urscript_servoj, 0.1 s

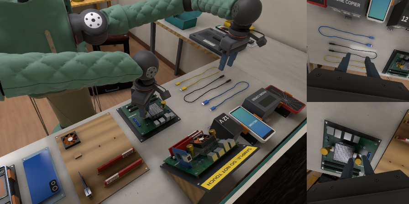R joints 110 -4 -100 99 -72 76 55, 543 328 61, 0 0 -100, 70 -72 0, 27. L joints 51 100 -36 111 101 -102 28, 519 690 169, 0 0 -100, 22 -98 0, 44. Torso joints 511. Camera 975 165 583, -64 29 -71, 39 92 3
servoj([1.9230, -0.0753, -1.7479, 1.7234, -1.2544, 1.3249, 0.9606]) # right
rq_move(191) # right
servoj([0.8985, 1.7427, -0.6311, 1.9426, 1.7699, -1.7809, 0.4936]) # left
rq_move(154) # left
set_torso([0.511])

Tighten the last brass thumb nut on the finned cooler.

servoj([1.8797, -0.0671, -1.7083, 1.7234, -1.2944, 1.3717, 0.4940]) # right
servoj([0.8992, 1.7418, -0.6291, 1.9422, 1.7702, -1.7836, 0.4942]) # left
